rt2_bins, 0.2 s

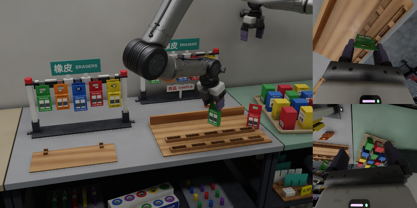R 431 -329 1155, 0 1 -100, 8 -100 -1, 94. L 128 110 1012, 9 -33 -94, -96 -27 0, 52. Base. Camera -835 868 1583, 80 -42 -43, -46 -89 0

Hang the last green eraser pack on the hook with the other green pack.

0 128 128 128 128 128 128 0 145 169 132 127 128 146 128 128 128 128
